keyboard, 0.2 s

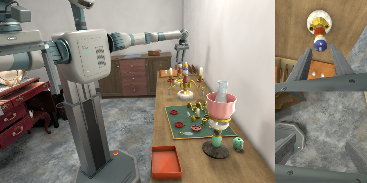R -297 152 393, 0 100 0, -61 0 -79, 128. L 386 352 1603, -7 97 23, -95 0 -30, 47. Base. Camera 594, -3 37 93, 100 9 0

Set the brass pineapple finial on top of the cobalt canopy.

L> a13 r11 s34 q7 l2
